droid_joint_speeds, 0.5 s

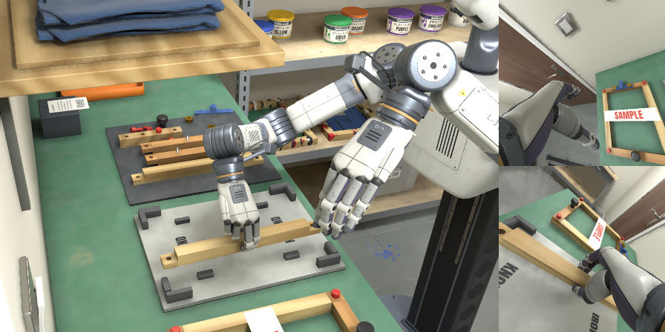R joints 53 23 -39 85 74 -87 -39, 578 -75 77, 0 0 -100, 15 99 0, 25, tips 15 25 124, 23 64 125, 6 64 125, -10 43 56, -22 42 51. L joints 110 41 -71 84 71 -102 50, 612 255 412, 0 0 -100, -97 -24 0, 96, tips 15 12 123, 21 -106 124, 4 -106 125, -13 -107 122, -28 -104 102. Torso joints 629. Base. Camera 1096 750 924, -44 -70 -56, -86 50 5

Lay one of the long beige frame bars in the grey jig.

[0.01, -0.13, -0.07, -0.04, -0.11, 0.06, 0.12, 0.89, 0.000, 0.000, 0.000, 0.000, 0.000, 0.000, 0.000, 0.000, 0.000, 0.000, 0.000, 0.000, 0.000, 0.000, 0.000, 0.00, 0.00, 0.00, 0.00, 0.00, 0.00, 0.00, 0.00, 0.000, 0.000, 0.000, 0.000, 0.000, 0.000, 0.000, 0.000, 0.000, 0.000, 0.000, 0.000, 0.000, 0.000, 0.000, 0.000, 0.000, 0.000, 0.000]
